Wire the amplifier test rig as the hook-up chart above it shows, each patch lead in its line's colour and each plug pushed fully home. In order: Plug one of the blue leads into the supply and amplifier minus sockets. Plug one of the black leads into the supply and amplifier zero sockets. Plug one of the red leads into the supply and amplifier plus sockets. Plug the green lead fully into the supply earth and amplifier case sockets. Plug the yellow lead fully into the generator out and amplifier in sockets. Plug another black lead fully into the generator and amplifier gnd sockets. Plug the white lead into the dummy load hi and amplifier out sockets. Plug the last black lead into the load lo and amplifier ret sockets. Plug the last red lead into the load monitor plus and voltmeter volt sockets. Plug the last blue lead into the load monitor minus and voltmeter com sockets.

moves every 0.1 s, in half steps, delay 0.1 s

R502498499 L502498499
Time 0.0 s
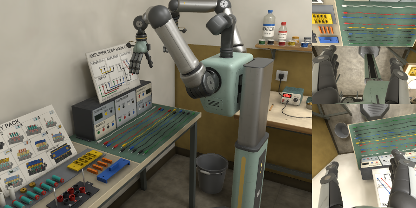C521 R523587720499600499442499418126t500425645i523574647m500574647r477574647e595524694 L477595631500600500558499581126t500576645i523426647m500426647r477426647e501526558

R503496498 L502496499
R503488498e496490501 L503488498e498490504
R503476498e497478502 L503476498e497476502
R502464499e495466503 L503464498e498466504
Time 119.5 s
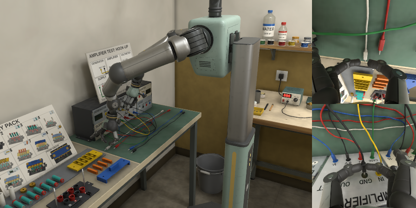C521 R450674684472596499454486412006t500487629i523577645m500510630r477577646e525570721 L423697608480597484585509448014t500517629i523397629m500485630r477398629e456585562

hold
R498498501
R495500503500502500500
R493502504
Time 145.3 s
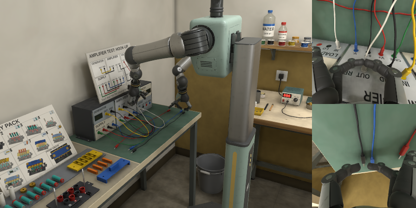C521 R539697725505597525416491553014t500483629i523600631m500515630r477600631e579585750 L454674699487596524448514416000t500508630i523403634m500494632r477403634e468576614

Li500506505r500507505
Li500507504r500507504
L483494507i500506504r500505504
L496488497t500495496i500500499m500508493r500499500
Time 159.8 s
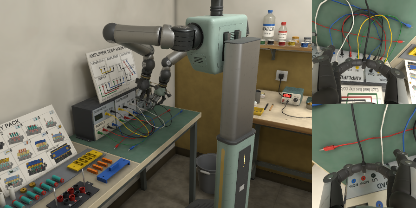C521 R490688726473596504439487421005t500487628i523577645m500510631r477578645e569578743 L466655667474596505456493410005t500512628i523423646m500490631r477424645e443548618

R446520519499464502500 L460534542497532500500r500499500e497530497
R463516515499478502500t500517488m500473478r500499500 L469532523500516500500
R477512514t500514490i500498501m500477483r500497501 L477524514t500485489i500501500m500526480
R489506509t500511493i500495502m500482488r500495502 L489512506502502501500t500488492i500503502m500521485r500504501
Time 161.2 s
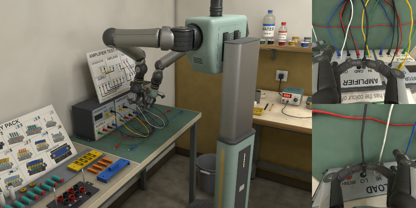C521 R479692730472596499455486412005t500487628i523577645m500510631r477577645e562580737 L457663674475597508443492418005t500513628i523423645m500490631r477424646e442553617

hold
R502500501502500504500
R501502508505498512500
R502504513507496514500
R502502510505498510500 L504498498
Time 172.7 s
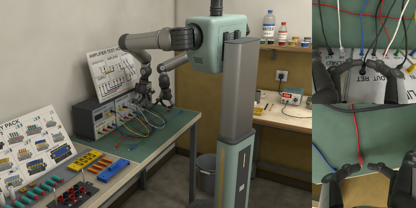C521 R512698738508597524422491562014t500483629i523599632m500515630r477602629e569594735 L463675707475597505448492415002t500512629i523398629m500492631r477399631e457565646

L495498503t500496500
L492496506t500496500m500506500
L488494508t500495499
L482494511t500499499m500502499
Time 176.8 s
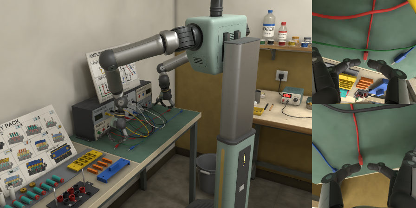C521 R512698738509597524422491562014t500483629i523599632m500515630r477602629e569595735 L435697613484597480594509468014t500517629i523397629m500485631r477397629e443573577

R507508498 L503508500
R511520496 L504520501
R510528498 L506526502
R507528498 L505526504
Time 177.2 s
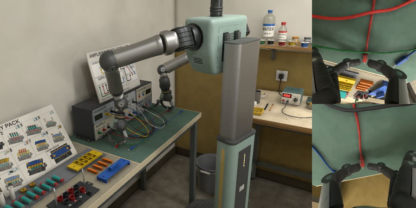C521 R513702738509597524422491563014t500483629i523599632m500515630r477602629e570597734 L435702613484597480594509468014t500517629i523397629m500485631r477397629e443575579

R505522497 L503520500
R506514500 L503514500
R503506500
L503502500
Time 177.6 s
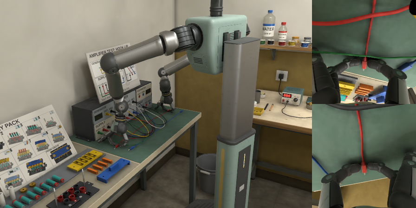C521 R513705738509597524422491562014t500484628i523599632m500515630r477602629e570598733 L435704613484597480594509468013t500516628i523397629m500485631r477397629e443577580

Lt500501502
Rt500500502i500503497m500499501 Lt500500502m500502500
Rt500503501m500496500 Lt500496502m500505500
Rm500495500
Rt500503501m500495500 Lm500505500
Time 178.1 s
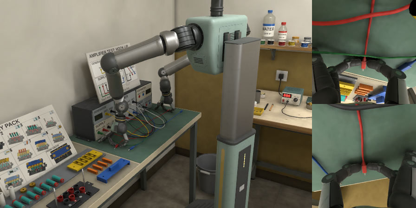C521 R513705738509597524422491562009t500486628i523599633m500512631r477602629e570598733 L436704613485597480594508468008t500513628i523397629m500488631r477397629e443577580

Rt500498501m500499500 Lt500501501m500502499
Rt500500501i500503497m500497498r500499501 Lt500499499i500502502m500506497r500503502
Rt500502499i500501500m500494496r500494505 Lt500497498i500505505m500509495r500506505
Rt500503499i500497503m500493496 Lt500496498i500508507m500509495r500506505
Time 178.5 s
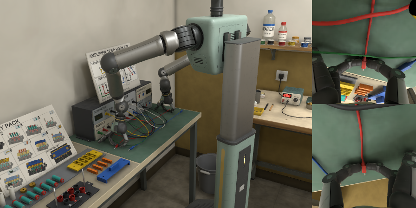C521 R513705738509597524422492562008t500486627i523598633m500511630r477601630e569598733 L436704613485597480594508468007t500514627i523399630m500489631r477400631e443577580

Ri500494504r500494505 Li500507506r500506505
Rt500504499i500494505m500493497r500494505 Li500506505r500506505
Ri500494505r500494505 Li500507505r500507505
Ri500493505r500493505 Li500507505r500507504
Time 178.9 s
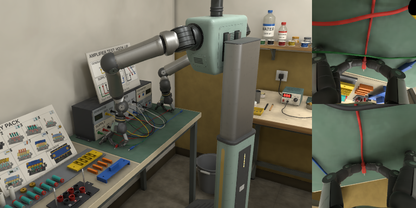C521 R513705738508597524422491562007t500486627i523596635m500510630r477594636e570598733 L435704613484597480594509468006t500513627i523404635m500490630r477407637e443577580

Rr500493504 Li500507505r500507504
R506500500t500506498i500495504m500490495r500497502 L504498498t500494498i500506504m500511494r500507504
R508486497t500512494i500498502m500482488r500498501 L508480497t500488494i500505503m500519487r500505503
R512470495t500518489i500498502m500473479r500496502 L517458493t500482489i500505503m500527478r500505503
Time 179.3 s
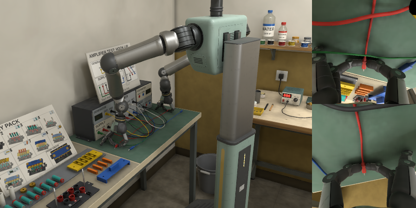C521 R513704738508597524422490562006t500487628i523592638m500510630r477589640e571598734 L436703613484597480594509468005t500513628i523408638m500490630r477415641e443576579

R520450489500496500500t500517488i500498501r500496502e510476522 L532436485500502500500t500483490i500506504m500526480r500505503
R527438481500490500500t500515491i500497502m500476483r500495503e521468531 L551422475500506500500t500487492i500507504m500522485r500507503
R538438475499472502500t500511493i500497502m500480487r500493503e531458543 L574424461500526500500t500491494i500507504m500517489r500507503
R547444470499456504500t500513492m500479485r500494503e540444551 L589432455501548498500i500506503m500518489
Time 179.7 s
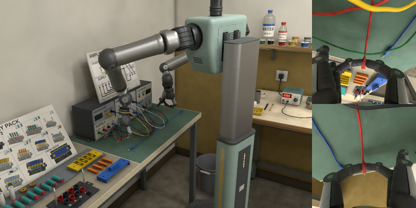C521 R518692734504597525416490554005t500488628i523587642m500510630r477583643e576591741 L446688608482597482591509459005t500512628i523415642m500489631r477422645e445569567

R559452466499448504500t500514491i500502499m500476483e547442549 L597436468503558500500t500489493i500505503m500520486r500502501
R560460462498446506500t500516489m500474480r500497501e557456541 L596438490502558501500t500487492i500504502m500523484
R551462460496446505500t500518487m500472477e558468534 L575444539500558500500t500485490m500525481r500499500
R533464465496444505500r500499500e550474525 L551450584501560498500t500483488i500501500m500527478
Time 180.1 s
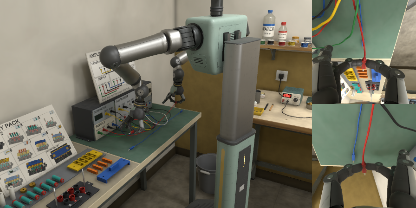C521 R530681724488597522402486511005t500488628i523588641m500511630r477577645e588581751 L466674610476597494560510421005t500512628i523421645m500489631r477423646e447566560

R488482490498444506500e534486513 L531456611501560498500i500501500m500528477
R446502514498446506500e515498505 L521462616502558501500t500484490i500502500m500526480
R429510523498446506500 L517462618502558501500t500487492i500503501m500522484r500502500e476490604
R429512523498446506500 L516464612502558501500t500491495i500505502m500518489r500503501e485484593
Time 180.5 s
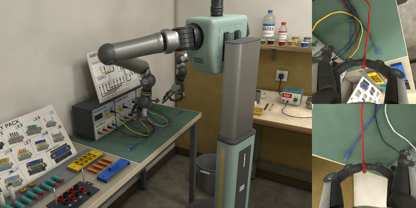C521 R521681726478596515405482476005t500488628i523588640m500511630r477577645e592579753 L470666632475597505525511404005t500512628i523423645m500489631r477423646e441565582

R428512525498446506500 L518462614503558500500i500502501r500502500e494480583
R431512528499446507500 L519462612503558500500m500517489
R431516528499444507500 L518462616503558500500t500490494i500499500r500499500
R433520529499444507500 L511466615503558500500t500488493i500498499m500520486r500498499
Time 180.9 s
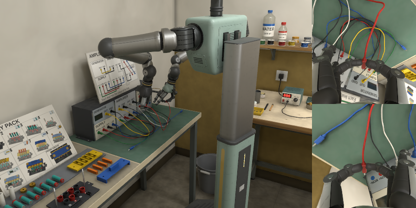C521 R502685732470595501427478436005t500488628i523589640m500511630r477577645e587578752 L473657661481597518476513404005t500512628i523424646m500489631r477425646e440561598

R434522530499446507500 L496476611503556500500t500487491m500523483r500498499
R440522530498450506500 L483490599502550501500t500485490m500525481
R449522528499460504500 L468506576502538501500t500483488m500527478e504500522
R459520523499474504500 L458518554503524500500i500499500m500528477r500499500e503504508
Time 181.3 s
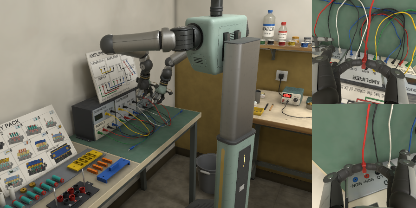C521 R491690738468594490451475417005t500488628i523589640m500511630r477577645e577579747 L469656680487596523447513416005t500512628i523423645m500489631r477423645e440560606

R470516516500488503500t500515490i500499500m500475482r500499501 L463520534e500506503
R481512510t500512492i500498501m500480487r500496502 L474514517500504500500
R490504505t500508495i500497502m500485492 L488506508t500484489i500501500m500527479
Ri500495502m500486492r500498501 Lt500487492i500503501m500523484r500503501
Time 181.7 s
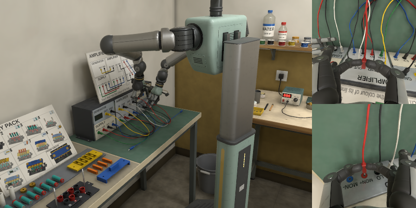C521 R485693741467594488456474414005t500488628i523587641m500511631r477575646e571582743 L463659685489596524443514419005t500512628i523422645m500489631r477422645e440561607

Ri500497501r500501499 Lt500490494i500505502m500518489r500505502
R504498498i500500499r500502499 Lt500492495i500502501m500515491r500503501
Ri500497501r500502499 Li500499500r500500501
Ri500495502r500502499 Lr500498499
R500500500
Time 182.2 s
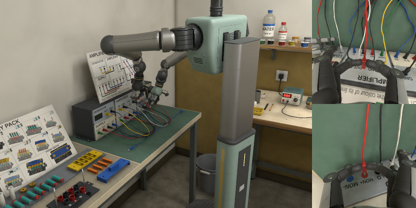C521 R485693741467594489455474414005t500488628i523583643m500511631r477576646e571582743 L463659685488596525443514419005t500512628i523425646m500489631r477425646e440561607

R496504505502498501500
R492506506
R490506505
R489506504 Li500499499r500498500
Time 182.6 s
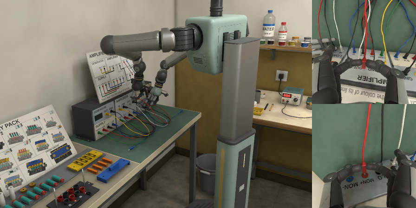C521 R483694742467594489456474414005t500488628i523579644m500511631r477577645e569583741 L463659685488596525443514419005t500512628i523423646m500489631r477424645e440561607

R489506504
R492502503
R493498505
R492496506
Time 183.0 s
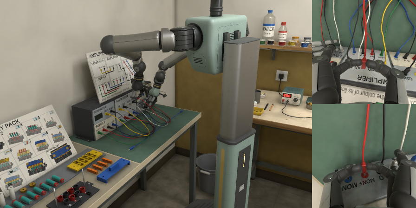C521 R481696743467594489456474414006t500487628i523579644m500511631r477577645e566584738 L463659685488596525443514419005t500512628i523423645m500489631r477422645e440561607

R491496508t500510494i500499501m500483490
R491496508t500512493m500480487
Rt500514491m500477484
Rt500515490m500475482
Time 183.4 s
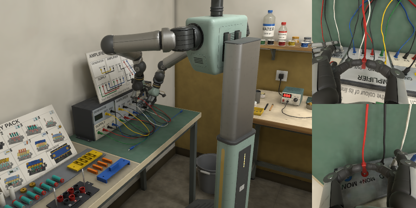C521 R480695744467594489456474414005t500488628i523578645m500511631r477577645e565585737 L463659685488596525443514419005t500512628i523423645m500489631r477422645e440561607

Rt500517488m500473479
Rm500472478
Rt500512492m500480487 L501498498
Rt500503499m500494498
R496496505t500499500m500499500
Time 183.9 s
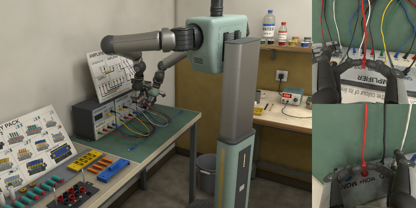C521 R480695744467594489456474414006t500488628i523578645m500511631r477577645e565585737 L463659685488596525443514419005t500512628i523423645m500489631r477422645e440561607

Rm500501500
R499498502t500499500
Rt500498500m500500499
R506498500t500497500m500501499
